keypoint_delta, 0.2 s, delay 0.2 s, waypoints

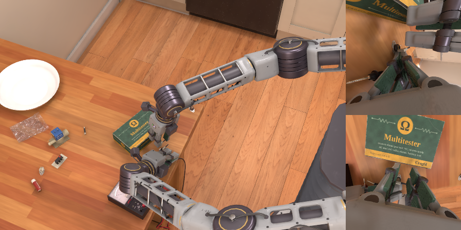R -60 1370 885, -16 98 10, 76 6 65, 27. L -25 1411 837, 48 56 68, 26 -83 49, 0. Camera 1429, -1 82 58, 100 1 0

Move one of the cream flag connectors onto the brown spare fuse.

R499495504522502519481498483 L502521501500506495500506494
